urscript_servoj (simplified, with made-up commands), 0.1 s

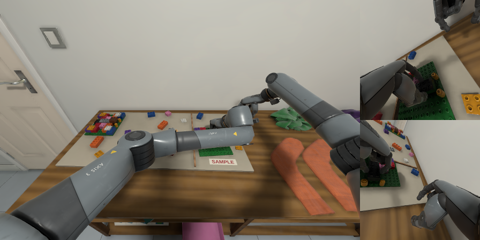R joints 68 56 -48 56 102 -71 -42, 723 -322 101, 0 0 -100, 63 78 0, 27, tips 17 17 123, 26 76 125, 6 44 75, -13 40 66. L joints 79 2 -71 68 38 -94 98, 607 -166 51, 0 0 -100, -94 -35 0, 14, tips 17 -26 123, 26 -69 124, 6 -45 64, -14 -42 56. Torso joints 537. Base. Head 3 38. Camera 137 4 505, 79 4 -61, 5 -100 0
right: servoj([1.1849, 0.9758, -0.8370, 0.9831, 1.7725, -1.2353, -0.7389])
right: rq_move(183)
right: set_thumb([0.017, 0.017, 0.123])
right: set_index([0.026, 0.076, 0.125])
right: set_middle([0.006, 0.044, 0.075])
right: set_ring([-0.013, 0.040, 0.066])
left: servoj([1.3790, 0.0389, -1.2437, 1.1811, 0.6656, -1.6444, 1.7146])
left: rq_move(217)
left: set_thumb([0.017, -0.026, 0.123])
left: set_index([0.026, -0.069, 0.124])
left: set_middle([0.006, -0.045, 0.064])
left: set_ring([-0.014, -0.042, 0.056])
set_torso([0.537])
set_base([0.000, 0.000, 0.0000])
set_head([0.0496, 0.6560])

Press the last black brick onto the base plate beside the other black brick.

right: set_middle([0.006, 0.043, 0.074])
left: servoj([1.3740, 0.0357, -1.2479, 1.1756, 0.6619, -1.6380, 1.7164])
left: rq_move(255)
left: set_thumb([0.018, -0.033, 0.122])
left: set_index([0.025, -0.063, 0.123])
left: set_middle([0.006, -0.044, 0.064])
left: set_ring([-0.013, -0.042, 0.056])
set_base([0.000, 0.000, -0.0002])
